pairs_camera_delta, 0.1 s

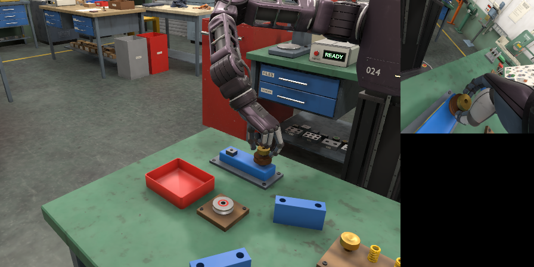R 150 36 778, 0 89 46, 84 24 -49, 36, tips 13 15 104, 20 64 105, 5 64 105, -8 34 56, -18 33 50. Base. Camera 1284, -1 -89 -45

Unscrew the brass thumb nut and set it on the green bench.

position x=+1 y=-1 z=-1 rotation rx=-0.4 ry=+17.8 rz=+8.9 grip=-10 thumb thumb_x=-1 thumb_y=+5 thumb_z=+0 index index_x=+0 index_y=-5 index_z=+0 middle middle_x=+0 middle_y=-5 middle_z=+0 ring ring_x=+0 ring_y=+0 ring_z=+0 little little_x=+0 little_y=+0 little_z=+0 | base forward=+0 left=+0 turn_left=+0.0
